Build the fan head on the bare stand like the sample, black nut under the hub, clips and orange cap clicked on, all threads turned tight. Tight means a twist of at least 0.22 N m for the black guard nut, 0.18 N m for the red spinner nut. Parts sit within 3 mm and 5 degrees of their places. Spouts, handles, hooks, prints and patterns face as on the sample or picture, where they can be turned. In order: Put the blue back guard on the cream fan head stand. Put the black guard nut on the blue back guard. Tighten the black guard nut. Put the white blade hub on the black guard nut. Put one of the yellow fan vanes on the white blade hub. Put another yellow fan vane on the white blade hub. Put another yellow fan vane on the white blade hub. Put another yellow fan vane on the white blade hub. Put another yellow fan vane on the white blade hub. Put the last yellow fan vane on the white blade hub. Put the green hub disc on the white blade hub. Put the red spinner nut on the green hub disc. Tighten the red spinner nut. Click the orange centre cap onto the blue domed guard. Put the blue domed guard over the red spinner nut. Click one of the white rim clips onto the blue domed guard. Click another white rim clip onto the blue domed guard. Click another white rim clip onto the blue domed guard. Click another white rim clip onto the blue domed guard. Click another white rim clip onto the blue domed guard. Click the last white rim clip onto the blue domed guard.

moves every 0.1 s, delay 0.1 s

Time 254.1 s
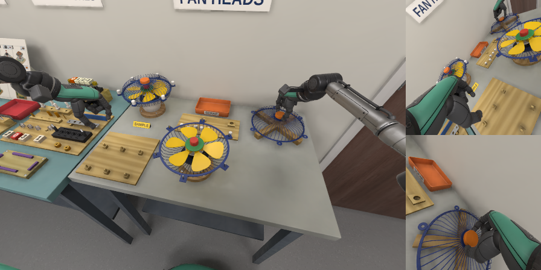C546 R577609386498600500490500599021t515522624i515571625m506545562r490543556l478542551e588556278 L418584352500600501437501422021t515478624i515428625m506457574r490460566l478461559e373530256 E513542

hold
Rt500508499i501492499
R500500500t500499500i500499500
Ri500501500
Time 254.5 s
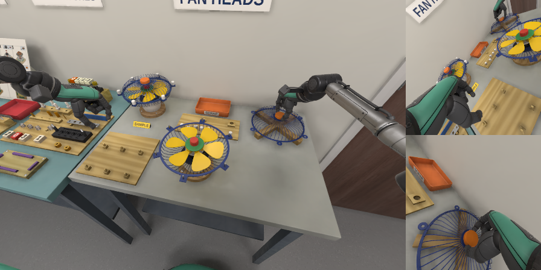C546 R577609386498600500490500599021t515522624i515572625m506545562r490543556l478542551e588556278 L418584352500600501437501422021t515478624i515428625m506457574r490460566l478461559e373530256 E513542

Rt500498500i500501500
Rt500498500i500502500
Rt500497500i500502500
Rt500496500i500504500
Rt500496500
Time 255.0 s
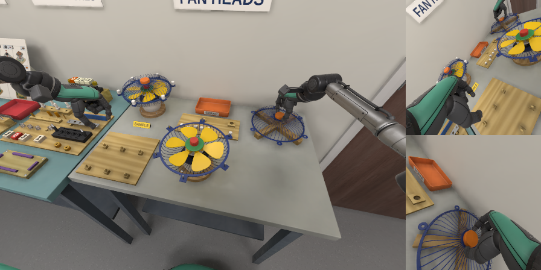C546 R577609386498600500490500599026t515519624i514574625m506545562r490543556l478542551e588556278 L418584352500600501437501422021t515478624i515428625m506457574r490460566l478461559e373530256 E513542

Rt500497500i500502500
hold
hold
R500491500t500501500
R500484498
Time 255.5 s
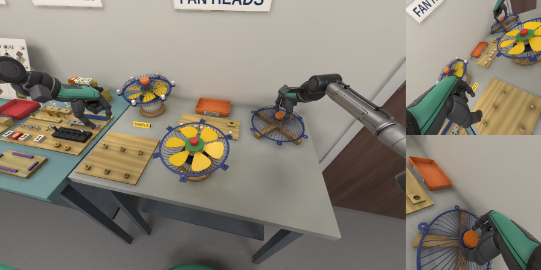C546 R577609386498600500490500599031t515515624i514577625m506545562r490543556l478542551e588556278 L418584352500600501437501422021t515478624i515428625m506457574r490460566l478461559e373530256 E513542

R504488485m500499505r500499502l500500502
R508496473m500498507r500498506l501498505e532503477
R506502479499500500500m500499509r500498504l500499503
R502506492m500500506r500497504l501498505
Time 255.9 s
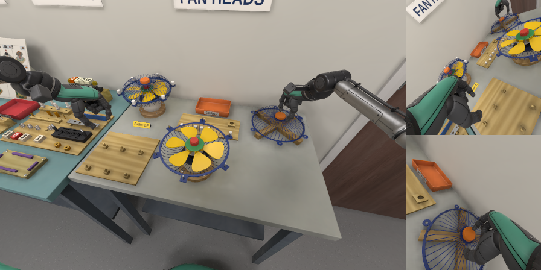C546 R579605380498600500490500600029t515516624i514577625m506543567r490542558l478541553e596556272 L418584352500600501437501422021t515478624i515428625m506457574r490460566l478461559e373530256 E513542

R499511498m500501504r500498504
R499514498l501499504
R500520496i501502500
R501525495m500500501r500501501
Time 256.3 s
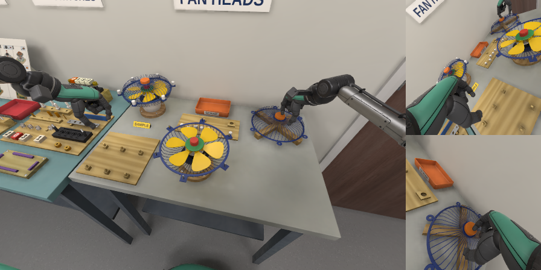C546 R580606379498600501490499600029t515516624i514576625m506544573r490539564l479539558e598557271 L418584352500600501437501422021t515478624i515428625m506457574r490460566l478461559e373530256 E513542

R501525496i502502501r500501501
R501524497i502501502r500501501
hold
Ri503501503
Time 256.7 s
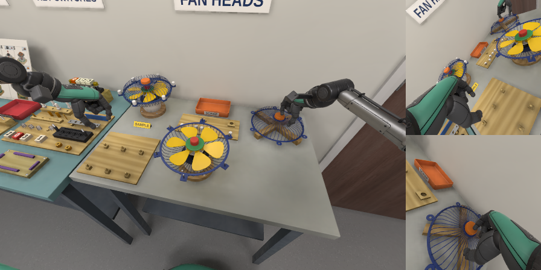C545 R580607379498600505490495599030t515516624i514578624m506543574r491540565l479539559e599558271 L418584353500600501437501422021t515478624i515428625m506457574r490460566l478461559e373530257 E513542

R500521498494500499500t500498500i503503502
R499509504496500499500i503503502r500500501
R497497512498500500500i502504502
R494497521i502505502
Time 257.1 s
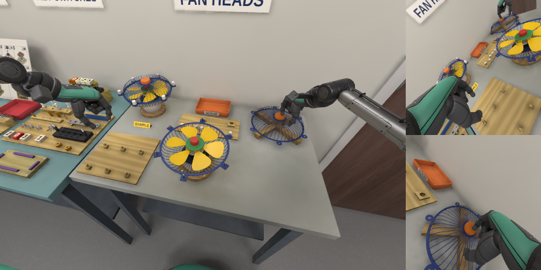C545 R580607379498600505491495599030t515515624i515576625m506543574r491540565l479539559e599558271 L418584353500600501437501422021t515478624i515428625m506457574r490460566l478461559e373530257 E513542

R494501523497500499500i500503500
R495507513i498499499
R498508503
R501506499500500500500i499499499
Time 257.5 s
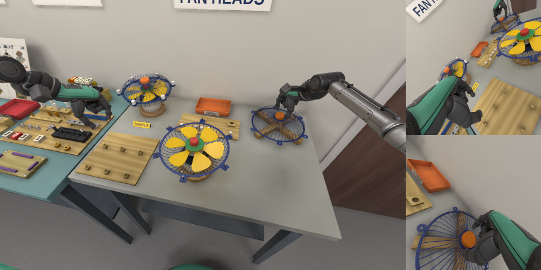C546 R578608386498600502491498600033t515514624i516580626m506544574r491540566l479539559e590556277 L418584352500600501437501422021t515478624i515428625m506457574r490460566l478461559e373530256 E513542

R501503500i500499499
hold
hold
Rt500503500i500497500
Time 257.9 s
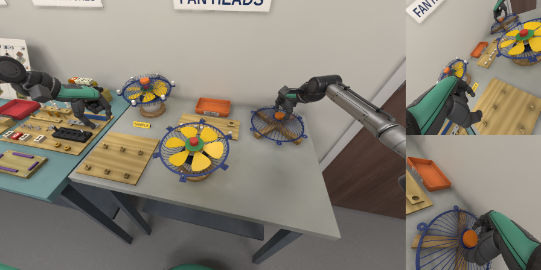C546 R577609386498600502491498600033t515514624i515579625m506544574r491540566l479539559e589556277 L418584352500600501437501422021t515478624i515428625m506457574r490460566l478461559e373530256 E513542

Rt501505500i500495500
Rt501505500
Rt501505500i500495500
Rt500505500i500496500
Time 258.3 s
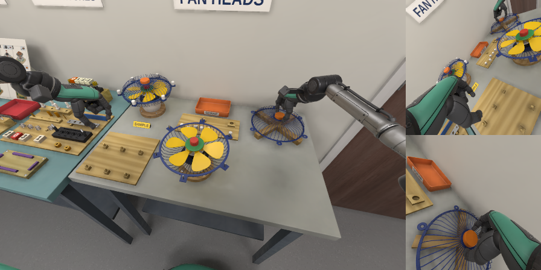C546 R577609386498600501491498600029t515516624i515575625m506544574r491540566l479539559e589556278 L418584352500600501437501422021t515478624i515428625m506457574r490460566l478461559e373530256 E513542

Ri500496500
R500501500t500505500i500501500
Rt500505500
Rt500505500
Rt500505500
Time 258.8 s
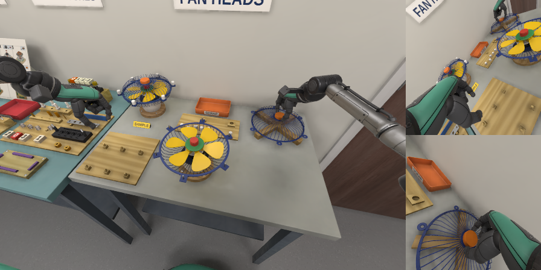C546 R577609386498600501491498600024t515520625i515574625m506544574r491540566l479539559e589556277 L418584352500600501437501422021t515478624i515428625m506457574r490460566l478461559e373530256 E513542

Rt500505500
Rt500506500
Rt500504499i500496500
Rt501509498i501491499m500500498r499500498l500500498
Rt501514496i501485497m500500497r500500497
Rm500500497r500500497l501500497
Rt501514497i502485497m500500497r500500497
Rm500500497r500500497l501501497
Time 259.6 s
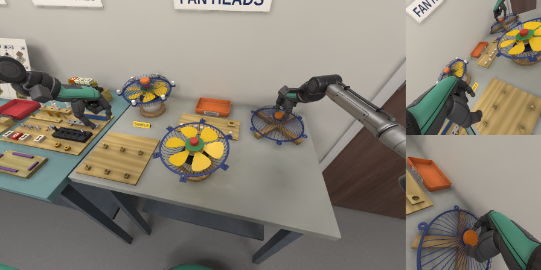C546 R577609386498600502491498600020t515524624i515573625m506544571r490540563l479539557e589556277 L418584352500600501437501422021t515478624i515428625m506457574r490460566l478461559e373530256 E513542

Rm500500497r500500497
Rm500500497r500500497l500500498
Rm500500497r500500497l500500498
R500500500
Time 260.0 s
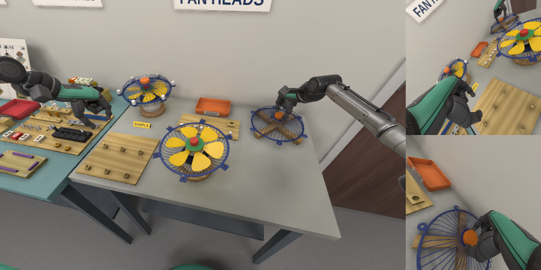C546 R577609386498600502491498600020t515524624i516573625m506544567r490540559l479540554e589556277 L418584352500600501437501422021t515478624i515428625m506457574r490460566l478461559e373530256 E513542

R500495500m500500497r500501498l500501498
R500488500
R499480499
R495475497t501515497m500501499r499501499l500501499
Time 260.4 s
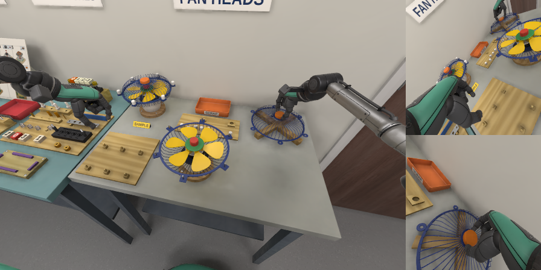C546 R577606386498600502491498600020t515524624i516573625m506544564r491541557l479541552e590555277 L418584352500600501437501422021t515478624i515428625m506457574r490460566l478461559e373530256 E513542

R486469492e512489496
R477466487
R470468482r500502499
R465471479
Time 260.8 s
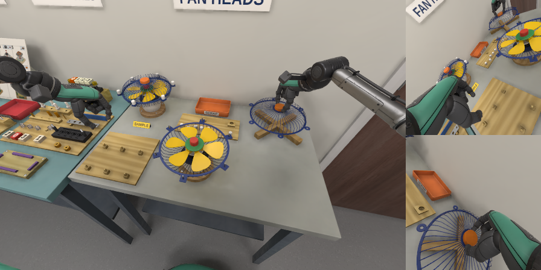C546 R572595383498600502491498600020t515524624i516573625m506545563r490541556l478542551e594552275 L418584352500600501437501422021t515478624i515428625m506457574r490460566l478461559e373530256 E513542

R463474478
R462477478
R461479478
R460481477
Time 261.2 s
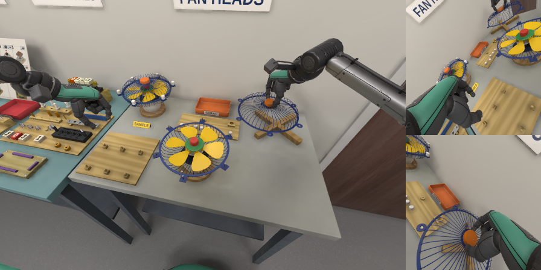C546 R556583374499600502491497600020t515524624i516573625m506545563r490543556l478542551e598550273 L418584352500600501437501422021t515478624i515428625m506457574r490460566l478461559e373530256 E513542

R459483476e497494504
R459485476e495493506
R460486476499499500500
R459487476
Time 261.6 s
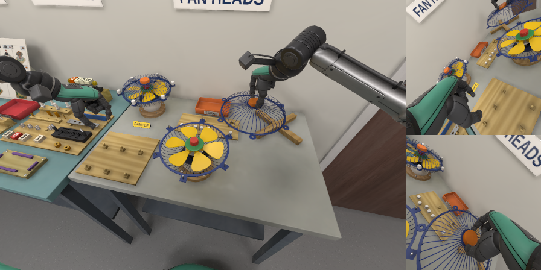C546 R539576364499600502491497600020t515524624i516573625m506545563r490543556l478542551e596548275 L418584352500600501437501422021t515478624i515428625m506457574r490460566l478461559e373530256 E513542

R458489476
R458491476
R458493475
R458495475
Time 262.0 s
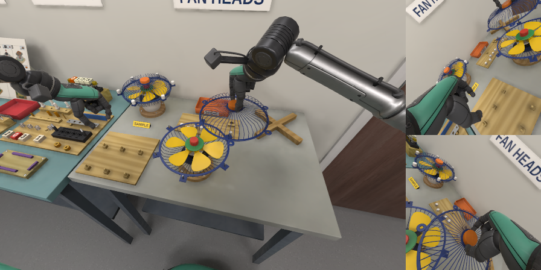C546 R518571352499600502491498600020t515524624i516573625m506545563r490543556l478542551e588547280 L418584352500600501437501422021t515478624i515428625m506457574r490460566l478461559e373530256 E513542

R458498475t503514497e479497511
R459502476e478498510
R462509478e478502509
R466516480
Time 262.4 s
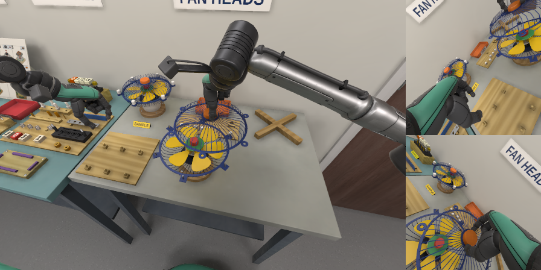C546 R502571343499600502490498600020t516524625i516573625m506545563r490543556l478542551e581546284 L418584352500600501437501422021t515478624i515428625m506457574r490460566l478461559e373530256 E513542

R478519487
R490517494
R497510498500499501500
R500503499
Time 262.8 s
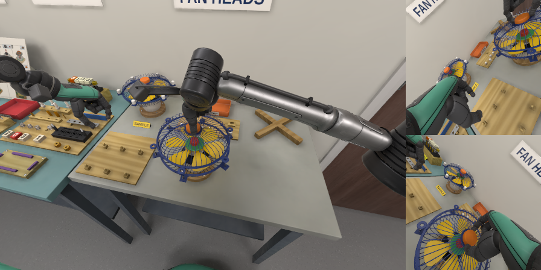C546 R492579337499600502490498600020t516524625i516573625m506545563r490543556l478542551e575550286 L418584352500600501437501422021t515478624i515428625m506457574r490460566l478461559e373530256 E513542

hold
Rt500515497
hold
R500502499500500499500
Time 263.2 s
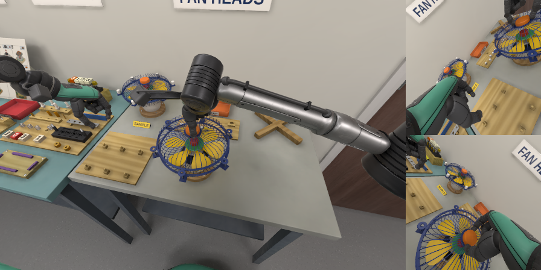C546 R492579337499600502490498599020t516524625i516573625m506545563r490543556l478542551e575550286 L418584352500600501437501422021t515478624i515428625m506457574r490460566l478461559e373530256 E513542

R501504499500500498500
R500505499500500498500
R500505500
R500505500
